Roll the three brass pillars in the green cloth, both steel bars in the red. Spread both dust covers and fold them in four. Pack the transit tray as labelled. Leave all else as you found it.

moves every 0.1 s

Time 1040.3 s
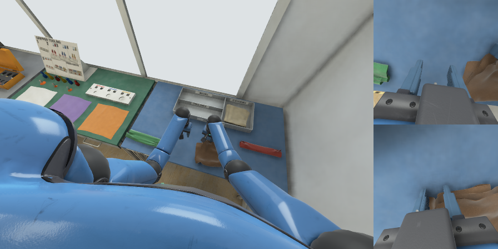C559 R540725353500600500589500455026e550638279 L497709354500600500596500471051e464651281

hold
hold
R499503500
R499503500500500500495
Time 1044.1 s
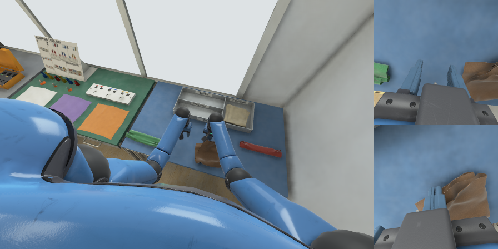C560 R540715350499600501589501455002e551643271 L497709354500600500596500471051e464651281

R500499500
hold
hold
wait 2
R500498499500501500500
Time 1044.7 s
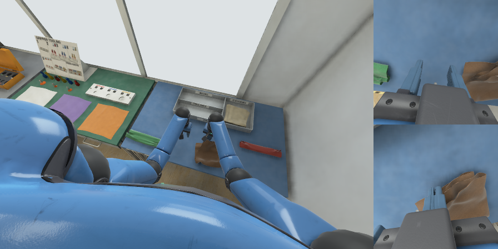C560 R540714350499600501589501455002e551643271 L497709354500600500596500471051e464651281

R501496497500502500500
R502493495500505500500
R503490493499507500500
R504488492499508500500
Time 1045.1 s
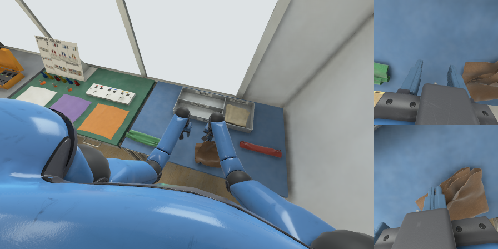C560 R540711348499600500586501449002e552644269 L497709354500600500596500471051e464651281

R505486491500509500500
R505485490500510500500
R505486490500511500500
R506487489501511500500
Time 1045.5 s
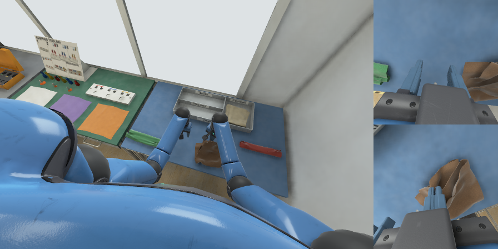C560 R542705344499600501577501437002e553646264 L497709354500600500596500471051e464651281

R507489488502511500500
R508490487502511500500
R509491486503512499500
R510491485504512499500
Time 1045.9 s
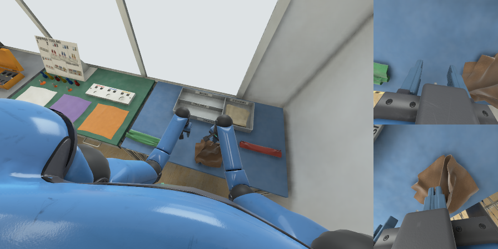C560 R546700338500600505565504424002e554649256 L497709354500600500596500471051e464651281

R510491485504512500500
R510492485503513500500
R510492485503512500500
R509492487503511499500
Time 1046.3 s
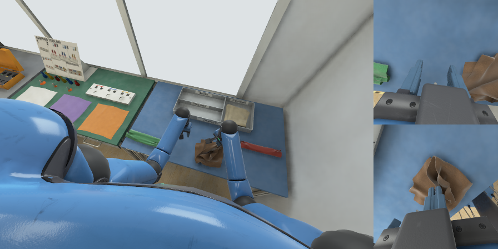C559 R550697332502599510550508414001e556652247 L497709354500600500596500471051e464651281

R507494489503509499500
R504496492502506500500
R503497495501504500500
hold
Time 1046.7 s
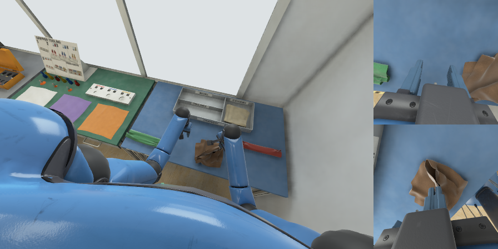C559 R553695328503599513540511409001e556653242 L497709354500600500596500471051e464651281

R501500500500501500500
hold
hold
R500500498 L501500500
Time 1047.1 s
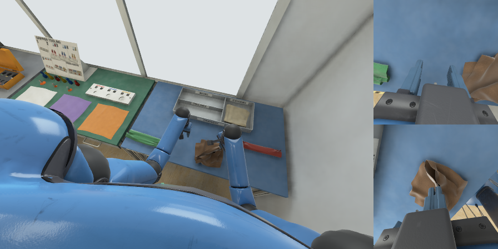C560 R553695328503599513540511409001e556653242 L497709354500600500596500471051e464651281

R501502496500501500500 L503500499
R502504494500502500500 L506501499
R502505492499503501500 L508502499
R503507489499504501500 L510502499
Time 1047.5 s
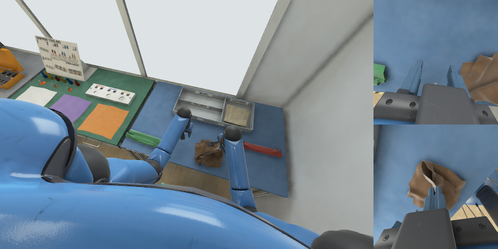C560 R554696326503599513537511408001e557653240 L500709354500600500596500471051e465650282

R504508488499504501500 L511502499
R504508487499504501500 L511502500
R504508487499504501500 L511502500
R504509487499504501500 L512501499
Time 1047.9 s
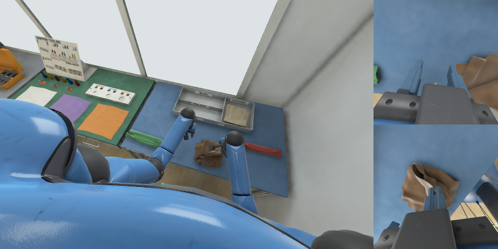C560 R555700320503599511531510405001e557653235 L504710354500600500596500471051e466650283

R504509487499504500500 L512502499
R503508488499505500500 L512503499
R503508488499504501500 L512502499
R503508490499503501500 L513502498
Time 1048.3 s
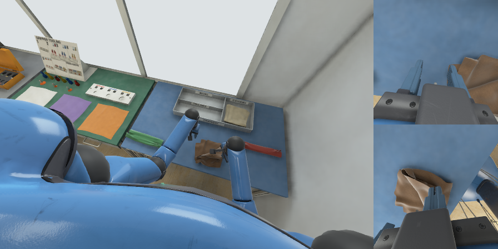C560 R557704315502600509525508404001e557653230 L510711353500600500596500471051e469649285

R503508492499503501500 L515503497
R502508494499503500500 L517504497
R501507495499502500500 L518505496
R501507495499502500500 L519505496
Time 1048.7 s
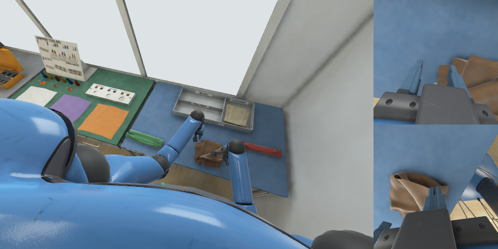C560 R558707312502600508521507402001e557653227 L517713352500600500596500471051e472648286

R502507496 L519505496
R502507496500502501500 L519505496
R501507495499502501500 L519504496
R501508495499502500500 L519504496
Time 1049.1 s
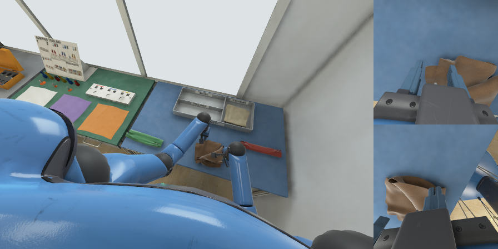C560 R559710310501600507518506402001e557653226 L525716350500600500596500471051e476646288

R501508496499502500500 L518505496
R501507496500502500500 L517505496
R501505497500502500500 L516505496
R501504497 L514506497
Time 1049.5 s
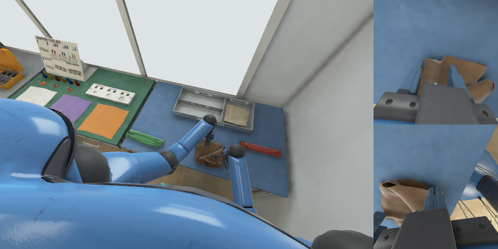C560 R559714308502600506515505401001e557653225 L533718348500600500596500471051e481644290

R501503498 L510507497
L506508498
L504507499
L502505500
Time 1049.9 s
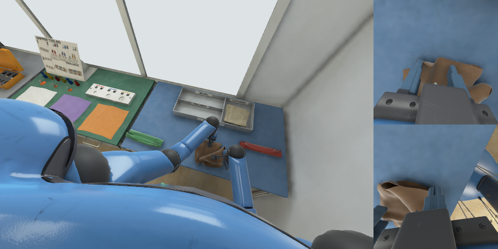C560 R559715308502600506515506401001e557653224 L536721348500600500596500471051e483643291

L501503500
hold
hold
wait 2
L499500500
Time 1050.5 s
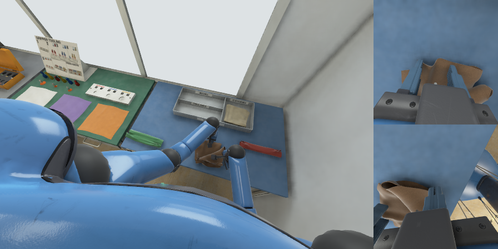C560 R559715308502600506515505401001e557653224 L537722348500600500596500471051e484643291

hold
hold
hold
L500501500500499500500
L500502501500498500500
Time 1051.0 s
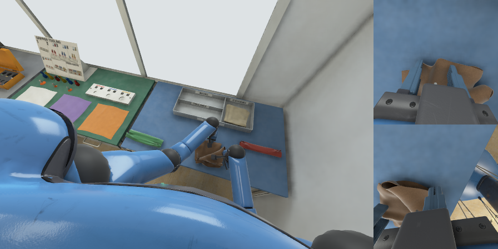C560 R559715308502600506515505401001e557653224 L537723348500600500596500472051e483643291

L500503502500496500500
L500504503500495500500
R500501500 L500504503500496500500
L500503502500497500500
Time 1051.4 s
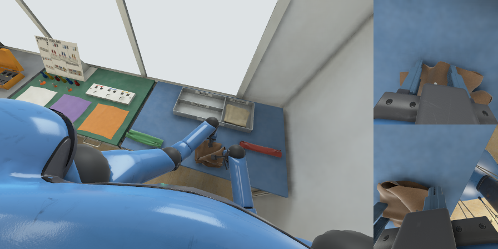C560 R559715308502600506515505401001e557653224 L537724349500600500597500477051e484642293

hold
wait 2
L500501500
L500502500
L500503500
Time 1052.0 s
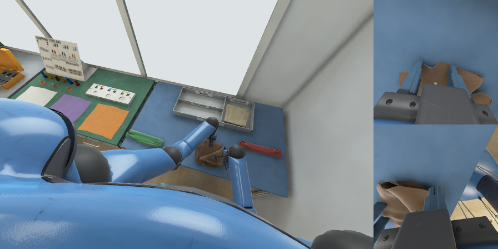C559 R559715308502600506515506401001e557653225 L537725349500600500598500479051e485642293

hold
hold
R500500500499501501500
hold
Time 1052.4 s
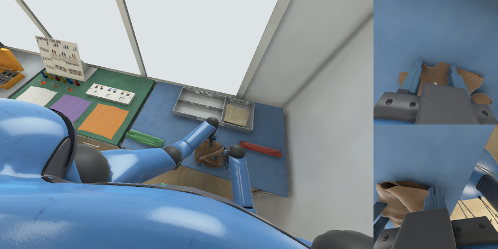C559 R559715308501600505514505401001e557653225 L537725349500600500598500479051e485642294

R500499501500500500500 L500503500
L500503500500500500495
hold
hold
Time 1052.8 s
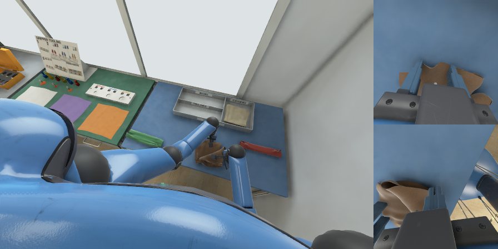C559 R559715308501600505514505401001e557653225 L537725349500600500598500479047e485641294

hold
L500503500500500500497
hold
L500503500500500500497
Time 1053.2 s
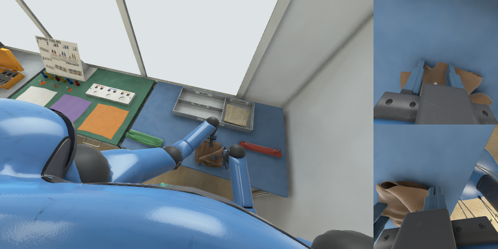C559 R559715308501600505514505401001e557653225 L537725349500600500598500479042e485641294

hold
hold
hold
L499502500501500500494
hold
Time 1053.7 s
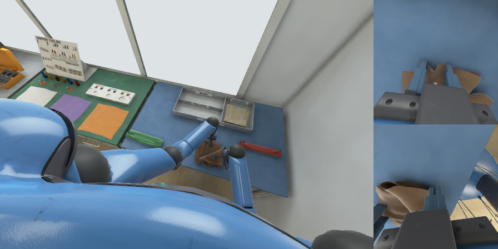C559 R559715308501600505514505401001e557653225 L537725349500600500598500479036e485641294

L500503499
R500500500
L500503499500500500495
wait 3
L499502500
hold
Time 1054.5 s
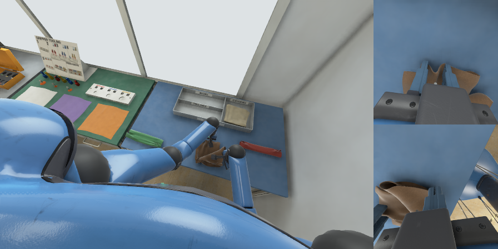C559 R559715308501600505514505401001e557653225 L537725349500600500598500479031e485642293

hold
L499503499
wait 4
L499502499
hold
hold
hold
L499503500
hold
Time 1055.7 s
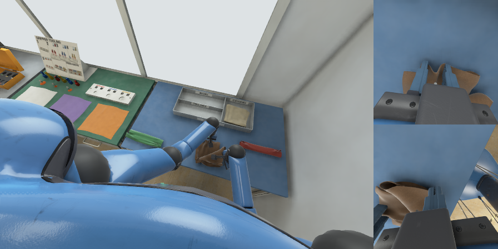C559 R559715308501600505514505401001e557653225 L537725349500600501598500479031e485642293

hold
hold
L499502499
hold
hold
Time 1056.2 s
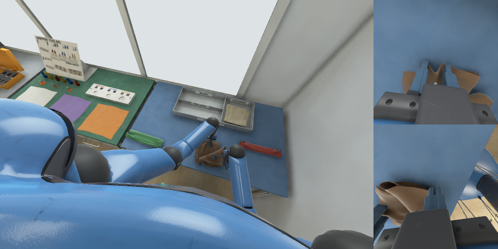C560 R559715308501600505514505401001e557653225 L537725349500600501598500479031e485642293

L499503499
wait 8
L499502500
hold
L499503499
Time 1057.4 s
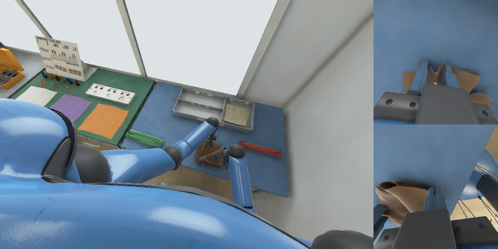C559 R559715308501600505514505401001e557653225 L537725349500600501598500479031e485642293

hold
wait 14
L499503499499500500495
hold
L499503500500500500500
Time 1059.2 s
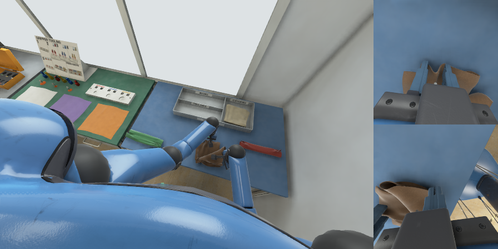C559 R559715308501600505514505401001e557653225 L537725349500600500598500479031e485641294

hold
hold
L499503499500500500497
hold
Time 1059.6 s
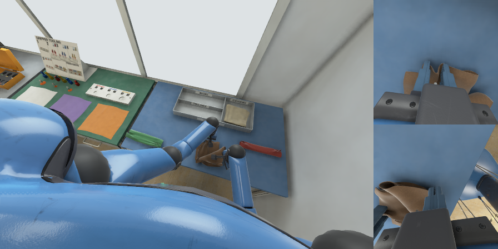C559 R559715308501600505514505401001e557653225 L537725349500600500598500479024e485642294

hold
L500504499500500500497
hold
L499503499
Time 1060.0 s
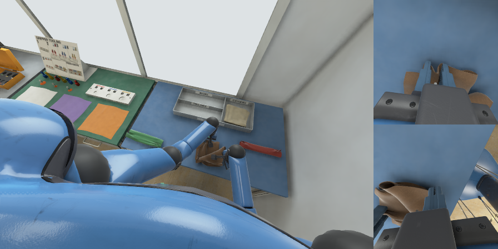C559 R559715308501600505514505401001e558653225 L537725350500600500598500479021e485642294

hold
L499503499500500500495
hold
hold
hold
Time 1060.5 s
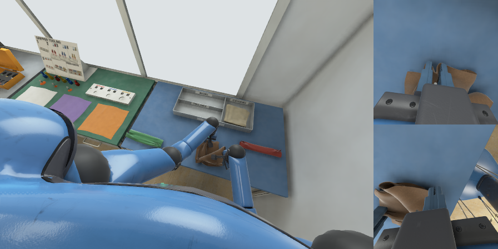C559 R559715308501600505514505401001e557653225 L537725349501600501598500479016e485642293

L499504499499500501492
L499504499499500501492
L499503499500500500494
L499503499500500500494
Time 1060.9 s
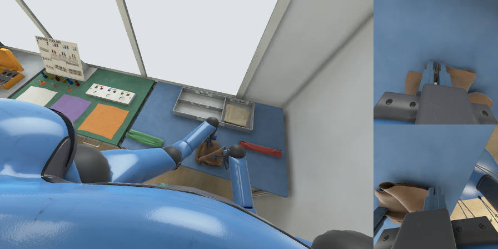C559 R559715308501600505514505401001e557653225 L537725349500600500598500479012e485641294

L499503499500500500494
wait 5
L500501500
L499501499
L499501499
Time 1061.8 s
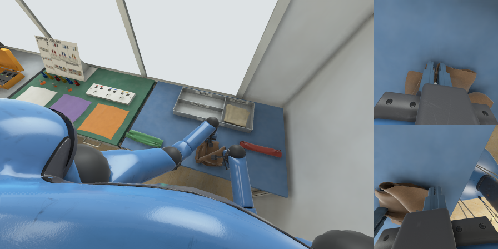C560 R559715308501600505514505401001e557653225 L537725349500600500598500479012e485642293

L499499499
L499497500
L499495500500499500500
L498492500500497500500
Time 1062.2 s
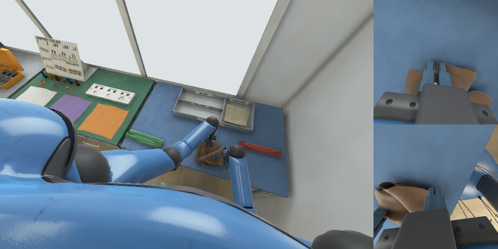C560 R559715308501600505514505401001e557653225 L536723349500600500598500481011e484642293

L496490500500496500500
L495489501500495500500
L494489500500495500500
L494489500500495500500
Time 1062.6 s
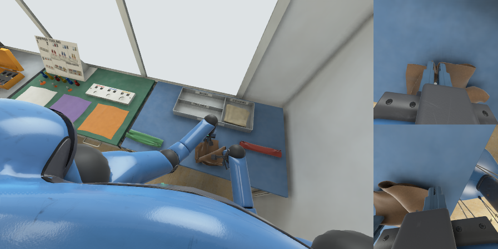C560 R559715308501600505514505401001e557653225 L534718349500600500599500488011e482644291

L495489501500495500500
L495489501500495500500
L495490500500495500500
L497493500
